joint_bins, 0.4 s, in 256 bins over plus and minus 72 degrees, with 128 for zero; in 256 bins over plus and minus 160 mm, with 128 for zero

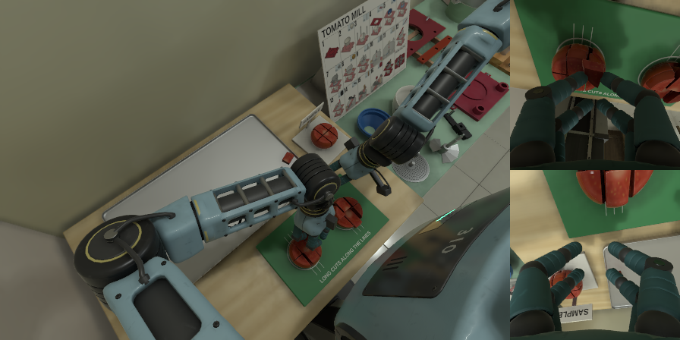R joints 100 42 -137 141 -132 63 -156, 295 -147 946, 20 1 -98, 6 100 2, 29, tips 19 -22 131, 19 23 131, -19 22 131, -19 -22 131. L joints 68 23 -103 120 -101 78 23, 211 12 942, -31 -2 -95, 25 -97 -6, 13, tips 18 13 131, 19 -16 132, -19 -10 130, -19 10 130. Torso joints 824. Base. Camera 198 206 1554, 34 -26 -90, -57 -82 2

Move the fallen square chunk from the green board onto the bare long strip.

123 128 144 98 165 126 153 65 128 128 128 128 128 128 128 128 128 128 128 128 122 105 131 108 133 129 130 0 128 128 128 128 128 128 128 128 128 128 128 128 128 128 128 128
